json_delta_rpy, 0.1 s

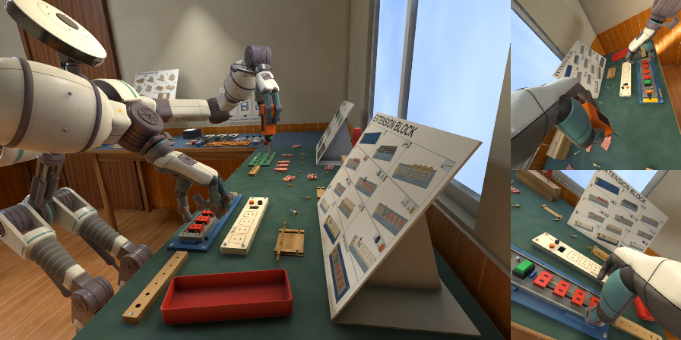R 659 -132 54, 3 0 -100, 100 8 3, 43, tips 22 12 152, 23 95 141, 8 54 93. L 703 288 241, -1 0 -100, -64 77 1, 36, tips 21 -29 153, 30 -85 154, 6 -86 154. Base. Camera 975 -629 329, -32 90 -28, 95 32 -6

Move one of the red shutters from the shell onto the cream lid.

{"right": {"position": {"x": -5.5, "y": -6.7, "z": -2.4}, "rotation": {"roll": -0.2, "pitch": -0.3, "yaw": 0.0}, "grip": 0.27, "thumb": {"thumb_x": 0.7, "thumb_y": 3.5, "thumb_z": -5.9}}, "left": {"grip": 0.18}}
